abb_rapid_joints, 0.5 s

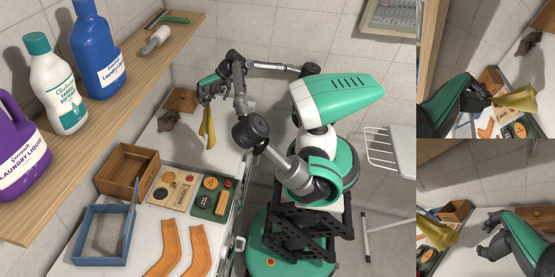R joints 131 89 -112 110 127 -45 27, 513 -261 209, -1 80 -60, 100 1 0, 38, tips 15 20 124, 23 73 126, 6 73 126, -10 40 66, -21 39 60. L joints 138 1 -91 70 82 -105 55, 519 -41 329, -1 39 -92, -100 -1 0, 0, tips 14 -40 125, 23 -49 125, 5 -49 126, -10 -43 56, -22 -42 51. Torso joints 196. Base. Camera 243 861 1043, 20 -69 -70, -96 -28 0
T_ROB_R: MoveAbsJ [131.0,89.3,-111.6,109.7,127.2,-44.8,26.9], vmax, fine, tool0;
T_ROB_R: g_MoveTo 37.6;
T_ROB_R: Set_thumb [15.1,20.3,124.3];
T_ROB_R: Set_index [23.5,72.9,125.7];
T_ROB_R: Set_middle [6.2,72.8,125.5];
T_ROB_R: Set_ring [-9.8,39.9,65.7];
T_ROB_R: Set_little [-21.4,39.4,59.6];
T_ROB_L: MoveAbsJ [137.6,0.5,-91.3,69.9,82.1,-105.1,54.8], vmax, fine, tool0;
T_ROB_L: g_MoveTo 0.0;
T_ROB_L: Set_thumb [14.0,-40.0,125.1];
T_ROB_L: Set_index [23.3,-49.0,125.3];
T_ROB_L: Set_middle [4.7,-49.3,126.1];
T_ROB_L: Set_ring [-10.4,-43.0,55.8];
T_ROB_L: Set_little [-22.1,-42.0,50.9];
Set_torso [195.7];
Set_base [0.0,0.0,0.0];

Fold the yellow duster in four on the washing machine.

T_ROB_R: MoveAbsJ [127.5,89.6,-114.5,106.5,141.4,-40.1,15.4], vmax, fine, tool0;
T_ROB_R: g_MoveTo 38.0;
T_ROB_R: Set_thumb [14.9,20.2,124.0];
T_ROB_R: Set_middle [6.2,72.7,125.6];
T_ROB_R: Set_ring [-9.8,39.8,65.7];
T_ROB_R: Set_little [-21.3,39.5,59.6];
T_ROB_L: MoveAbsJ [140.6,-5.9,-94.9,60.9,82.0,-106.8,47.4], vmax, fine, tool0;
T_ROB_L: Set_thumb [16.8,-57.5,119.0];
T_ROB_L: Set_index [21.1,-41.3,122.4];
T_ROB_L: Set_middle [4.9,-40.7,121.6];
T_ROB_L: Set_ring [-10.5,-42.6,55.8];
T_ROB_L: Set_little [-21.6,-41.7,50.8];
